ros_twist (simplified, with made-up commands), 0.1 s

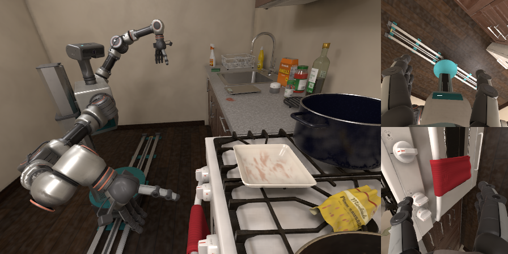R 98 -879 858, 57 -35 -74, -63 39 -67, 126, tips 0 -76 145, 23 74 147, 0 74 147, -23 73 147. L 555 61 1125, 0 0 -100, 0 -100 0, 126, tips 0 76 145, 23 -74 147, 0 -74 147, -23 -74 147. Base. Camera 43 -1215 1282, 43 77 -47, 86 -51 -7

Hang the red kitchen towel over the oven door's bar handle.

right_twist: {linear: {x: -0.053, y: 0.039, z: 0.042}, angular: {x: 0.00, y: 0.00, z: 0.00}}
right_gripper: {position: 0.126}
right_thumb: {thumb_x: 0.000, thumb_y: 0.000, thumb_z: 0.000}
right_index: {index_x: 0.000, index_y: 0.000, index_z: 0.000}
right_middle: {middle_x: 0.000, middle_y: 0.000, middle_z: 0.000}
right_ring: {ring_x: 0.000, ring_y: 0.000, ring_z: 0.000}
left_twist: {linear: {x: 0.000, y: 0.000, z: 0.000}, angular: {x: 0.00, y: 0.00, z: 0.00}}
left_gripper: {position: 0.126}
left_thumb: {thumb_x: 0.000, thumb_y: 0.000, thumb_z: 0.000}
left_index: {index_x: 0.000, index_y: 0.000, index_z: 0.000}
left_middle: {middle_x: 0.000, middle_y: 0.000, middle_z: 0.000}
left_ring: {ring_x: 0.000, ring_y: 0.000, ring_z: 0.000}
cmd_vel: {linear: {x: 0.000, y: 0.000}, angular: {z: 0.00}}
